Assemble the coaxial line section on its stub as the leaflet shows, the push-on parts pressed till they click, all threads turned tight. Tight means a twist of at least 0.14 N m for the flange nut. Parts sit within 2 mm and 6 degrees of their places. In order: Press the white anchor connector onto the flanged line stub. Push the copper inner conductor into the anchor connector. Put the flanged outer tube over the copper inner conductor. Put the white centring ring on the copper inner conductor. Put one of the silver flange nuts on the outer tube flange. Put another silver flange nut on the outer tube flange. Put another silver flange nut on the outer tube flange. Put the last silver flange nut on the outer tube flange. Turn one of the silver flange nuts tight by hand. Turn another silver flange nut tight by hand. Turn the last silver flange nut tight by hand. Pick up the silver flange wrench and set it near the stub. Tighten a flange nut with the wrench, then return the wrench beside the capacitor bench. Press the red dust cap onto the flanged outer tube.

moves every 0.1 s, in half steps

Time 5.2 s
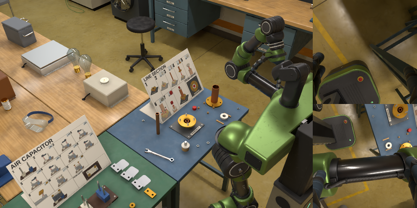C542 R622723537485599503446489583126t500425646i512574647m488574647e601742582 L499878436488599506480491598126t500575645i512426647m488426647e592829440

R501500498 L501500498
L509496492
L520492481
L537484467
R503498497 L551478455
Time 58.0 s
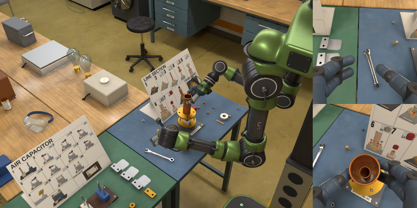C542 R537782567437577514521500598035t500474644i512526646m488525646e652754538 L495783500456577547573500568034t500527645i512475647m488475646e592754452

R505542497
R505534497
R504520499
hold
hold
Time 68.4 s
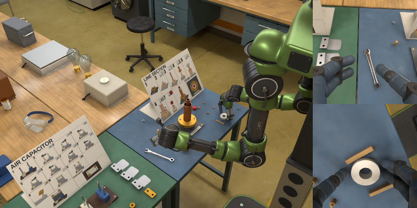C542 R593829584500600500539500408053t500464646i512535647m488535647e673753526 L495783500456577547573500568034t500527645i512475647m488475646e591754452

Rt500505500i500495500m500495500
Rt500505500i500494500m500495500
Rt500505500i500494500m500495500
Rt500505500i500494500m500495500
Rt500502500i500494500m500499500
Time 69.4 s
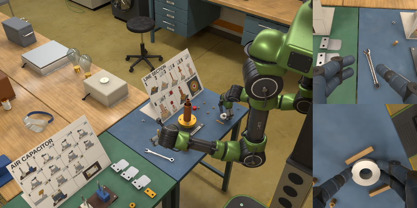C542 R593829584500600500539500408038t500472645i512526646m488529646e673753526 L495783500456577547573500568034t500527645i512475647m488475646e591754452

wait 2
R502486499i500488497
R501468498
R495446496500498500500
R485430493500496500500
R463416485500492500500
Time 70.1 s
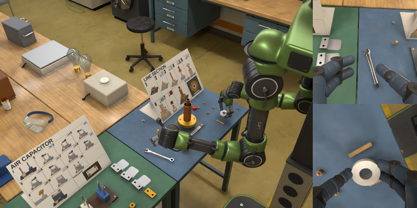C542 R592821584500600500540500408038t500472645i512526646m488529646e674753526 L495783500456577547573500568034t500527645i512475647m488475646e591754452

R442410478500488500500
R425410471500486500500
R418412469499486502500
R416412468499486502500
R416412466499486502500
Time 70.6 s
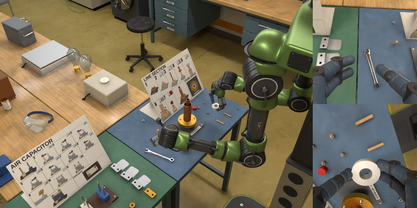C542 R576801578499600501549501413038t500472645i512526646m488529646e665754532 L495783500456577547573500568034t500527645i512475647m488475646e591754452

R418412467500486500500
R418414467500486500500
R416414468498486499500
R414418468498486501500
R408424466499486502500
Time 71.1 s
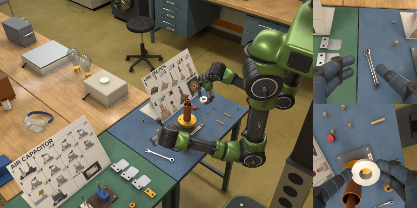C542 R556782571499600501558501419038t500472645i512526646m488529646e647754537 L495783500456577547573500568034t500527645i512475647m488475646e592754452

R404434465499484502500
R401454468500484500500
R402476472498486499500
R418498479496490499500
R441512486496492499500
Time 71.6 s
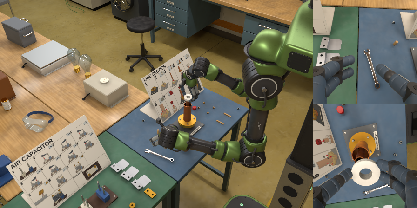C542 R534773564500600500567500425038t500472645i512526646m488529646e626749539 L495783500456577547573500568034t500527645i512475647m488475646e592754452

R469512493496496499500
R489506497498498499500
hold
hold
hold
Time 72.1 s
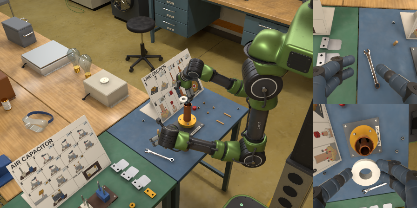C542 R530775563501600498568498427038t500472645i512526646m488529646e622747540 L495783500456577547573500568034t500527645i512475647m488475646e592754452

R510498507
R519498514
R526498518
R528498519
R528498519
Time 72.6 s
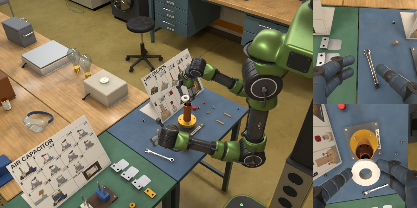C542 R533775565501600498568498427038t500472645i512526646m488529646e625748540 L495783500456577547573500568034t500527645i512475647m488475646e592754452

R526500518501500502500
R519508512
R511516505
R504520501
R502522501
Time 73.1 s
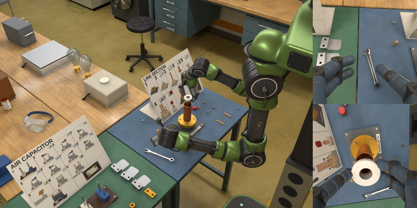C542 R536777568500600499568499427038t500472645i512526646m488529646e629750540 L495783500456577547573500568034t500527645i512475647m488475646e592754452

R502524499
R502524499
R504524499
R504522499
hold
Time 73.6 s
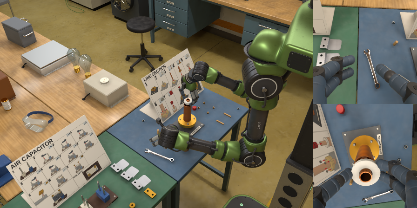C542 R537783568500600499568499427038t500472645i512526646m488529646e630750540 L495783500456577547573500568034t500527645i512475647m488475646e592754452

R502506501
hold
hold
hold
R502502501
R502506501
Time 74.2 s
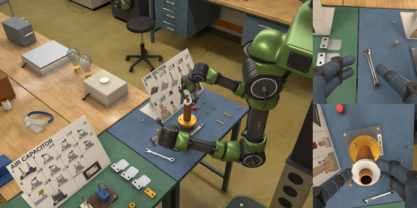C542 R536784568500600499568499427038t500472645i512526646m488529646e631750540 L495783500456577547573500568034t500527645i512475647m488475646e592754452

R502510501
R502510501
hold
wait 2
R502500501
R501500502
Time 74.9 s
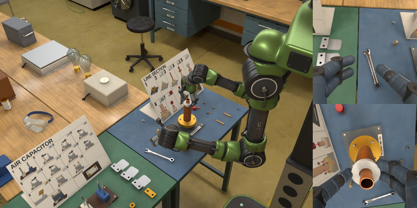C542 R536786568500600499568499427038t500473645i512526646m488529646e631750540 L495783500456577547573500568034t500527645i512475647m488475646e592754452

R499500502
R501500498
Rt500513497
R503500497
R505500497
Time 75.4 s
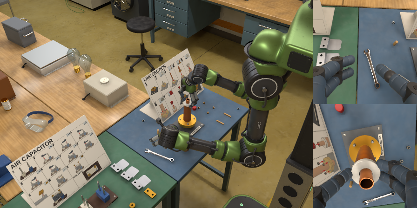C542 R536786568500600499568499427038t500472645i512526646m488529646e631750540 L495783500456577547573500568034t500527645i512475647m488475646e592754452

R507500498
R506498500
R506498502
R503498503
R503500505
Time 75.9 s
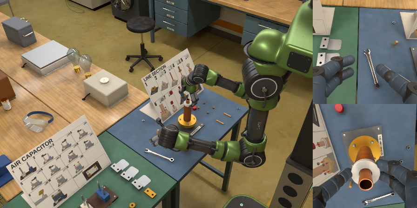C542 R536786568500600499568499427038t500472645i512526646m488528646e631750540 L495783500456577547573500568034t500527645i512475647m488475646e592754452

R501500504
R499500502
R500500500
R502500499
hold
hold
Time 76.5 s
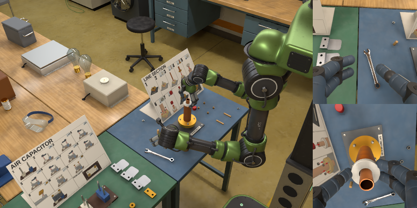C542 R536787568500600499568499427038t500472645i512526646m488528646e631750540 L495783500456577547573500568034t500527645i512475647m488475646e592754452

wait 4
R504498499
hold
hold
hold
R502500501
R502504501
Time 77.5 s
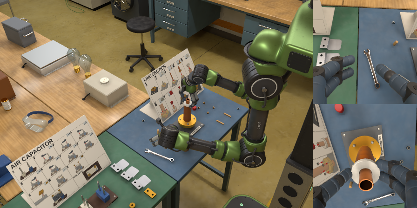C542 R536787568500600499568499427038t500472645i512526646m488528646e631750540 L495783500456577547573500568034t500527645i512475647m488475646e592754452

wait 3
Rt500511498i500491498m500490498
Rt500504499i500497499m500497499
Rt500499500i500501500m500501500
Rt500498500i500502500m500502500
Rt500497500i500503500m500503500
Rt500496500i500504500m500504500
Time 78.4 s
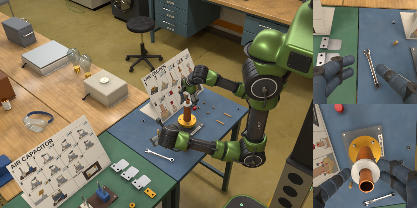C542 R536787568500600499568499427044t500469645i512529646m488531646e631750540 L495783500456577547573500568034t500527645i512475647m488475646e592754452

Rt500491500i500510500m500508500
Rt500493500m500506500
Ri500506500
Rt500498500
R504496499
R504484499
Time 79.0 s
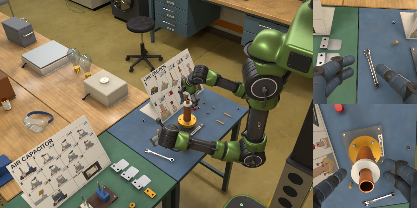C542 R536787568500600499568499427059t500461645i512538646m488537646e631750540 L495783500456577547573500568034t500527645i512475647m488475646e592754452

R504468499
R502448501
R502438501
R502438501
R502450499
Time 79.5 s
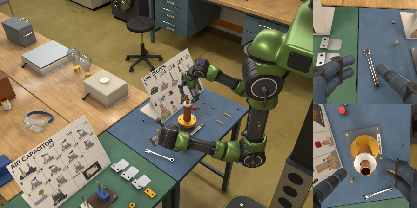C542 R536777568500600499568499427059t500461645i512538646m488537646e629750540 L495783500456577547573500568034t500527645i512475647m488475646e592754452

R502468499
R502484499
hold
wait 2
Rm500501500
Rt500494502i500506502m500506502
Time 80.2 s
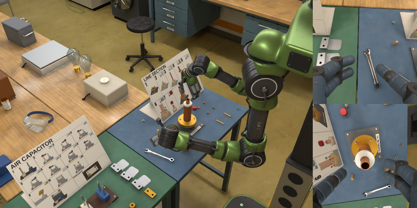C542 R536773568500600499568499427059t500461645i512538646m488538646e627749541 L495783500456577547573500568034t500527645i512475647m488475646e592754452

Rt500484503i500516503m500516503
Rt500472501i500528501m500528501
Rt500472499i500528499m500528499
Rt500482498
Rt500490498i500511498m500511498
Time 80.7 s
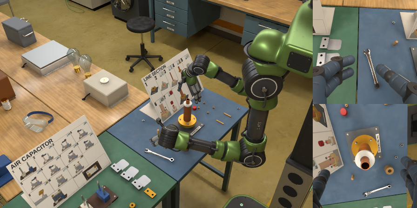C542 R536773568500600499568499427123t500429647i512569648m488569648e627749541 L495783500456577547573500568034t500527645i512475647m488475646e592754452

hold
Ri500502499m500502499
R503500497t500504500i500496500m500496500
R503506484t500512500i500488500m500488500
R502516467498498501500m500489500
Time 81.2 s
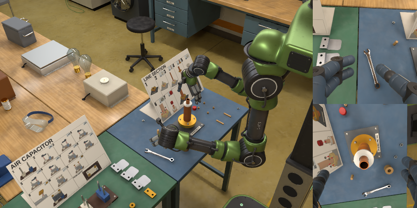C542 R536773567500600499568499427115t500433646i512566648m488565647e628749540 L495783500456577547573500568034t500527645i512475647m488475646e592754452

R502532446497496503500t500510499i500490499m500490499
R503548428495496503500t500510499i500490499m500490499
R507564421495498503500t500511500i500490500m500489500
R514578421493498504500t500512500i500489500m500488500
R521588425491500503500t500512498i500488499m500488498
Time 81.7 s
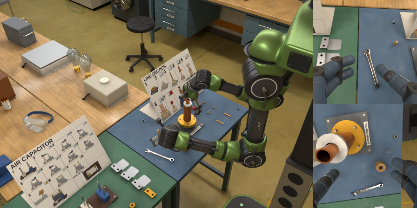C542 R537787550498600495570498428083t500450645i512550647m488549647e634751536 L495783500456577547573500568034t500527645i512475647m488475646e592754452

R525594430489500503500t500512494i500489495m500488494
R528596435489500503500t500513487i500488489m500487487
R531596438490500505500t500513486i500487485m500488486
R532596437489502507500t500511490i500489489m500490490
R533594439489502507500t500511495i500490494m500490495
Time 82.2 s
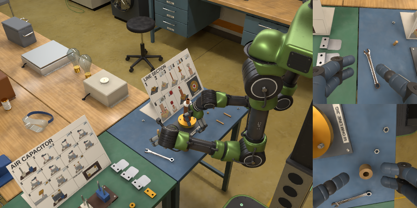C542 R543809536495599487569494428043t500469630i512530632m488530631e644753534 L495783500456577547573500568034t500527645i512475647m488475646e592754452

R531592445489500507500t500510499i500490499m500490499
R527588452491500508500t500506500i500494500m500495500
R519574466492500506500t500505500i500495500m500495500
R512556481t500502499i500498499m500499499
R507532492t500505497i500496498m500496498
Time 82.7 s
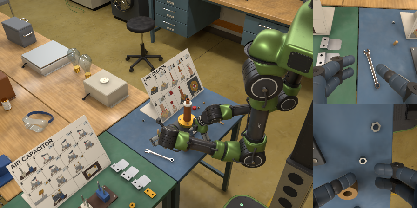C542 R547826527491598481570493429026t500479629i512522631m488521630e649754534 L495783500456577547573500568034t500527645i512475647m488475646e591754452

R505514497499500502500t500502499i500498499m500499500
Rt500504498i500497499m500497499
Rt500499502i500499501m500500501
Ri500500501
Rm500500501
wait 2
R500500500500504500500
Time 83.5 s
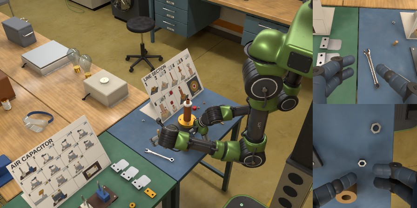C542 R548827527490598481570493429022t500480630i512519631m488519630e650754534 L495783500456577547573500568034t500527645i512475647m488475646e591754452

R500502500500508500500
R500504500500512500500
R502504501500514500500
R502504501500514500500
R502504501500514500500
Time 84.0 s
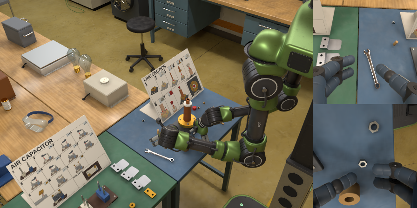C542 R547828527489598482563493423022t500480630i512519631m488519630e649754533 L495783500456577547573500568034t500527645i512475647m488475646e591754452

R502504499500514500500
R502502501500514500500
R500502500499514502500
R500502500500514500500
R500504500500512500500
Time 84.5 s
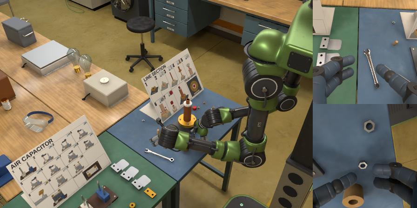C542 R547829527487598483554493416022t500480630i512519631m488519630e648754533 L495783500456577547573500568034t500527645i512475647m488475646e591754452

R500504500500512500500
R502510499
R504514499
R504516499
R504516501
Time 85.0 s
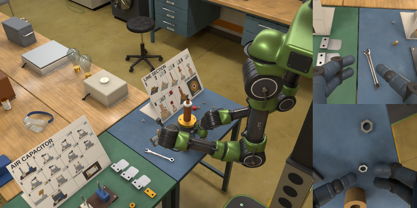C542 R547831527486598484550493414022t500480630i512519631m488519630e646754533 L495783500456577547573500568034t500527645i512475647m488475646e591754452

R502512501
hold
Rt500499500
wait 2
Rt500504500i500495500m500495500
hold
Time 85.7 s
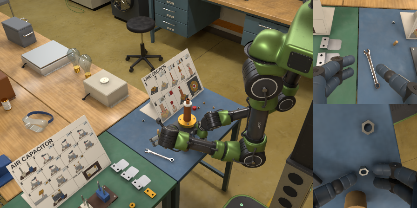C542 R547833527486598484550493414021t500481629i512519631m488519631e646754533 L495783500456577547573500568034t500527645i512475647m488475646e591754452

Rt500504500i500495500m500495500
Rt500504501i500495500m500495500
Rt500504501i500495500m500495500
Rt500504501i500495500m500495500
Rt500505500i500495500m500495500
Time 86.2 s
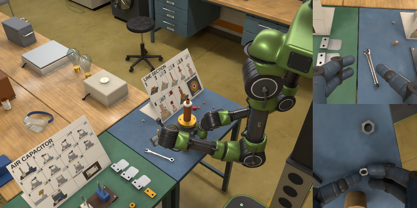C542 R547833527486598484550493414007t500487630i512511631m488511631e646754533 L495783500456577547573500568034t500527645i512475647m488475646e591754452

Rt500499500i500500499m500495500
Rt500499500i500500499m500495500
Rt500502498i500497498m500500499
Rt500504498m500500499
hold
Rt500503499
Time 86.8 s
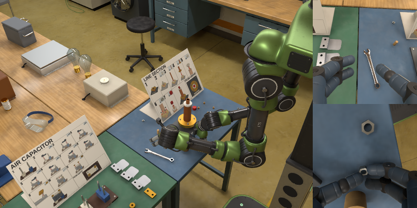C542 R547833527486598484550493414002t500490628i512511631m488506630e646754533 L495783500456577547573500568034t500527645i512475647m488475646e591754452

Ri500496499
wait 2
R502492499m500501500
R502486499t500501500
R502478501i500497498
R502476501i500498499
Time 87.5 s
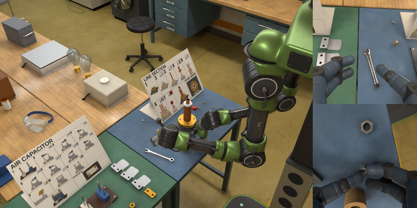C542 R547831527486598484550493414002t500489629i512510631m488507630e646754533 L495783500456577547573500568034t500527645i512475647m488475646e591754452

R502476501
R502478499
R502484499
hold
hold
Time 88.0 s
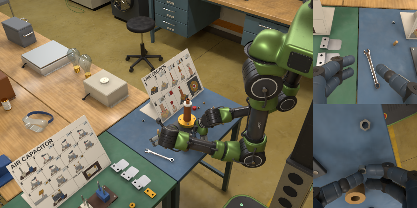C542 R547827527486598484550493414002t500489629i512510631m488507630e647754533 L495783500456577547573500568034t500527645i512475647m488475646e591754452

hold
R506492516499502502500
R510482536501506504500
R515470561500508508500
R519460577501510511500
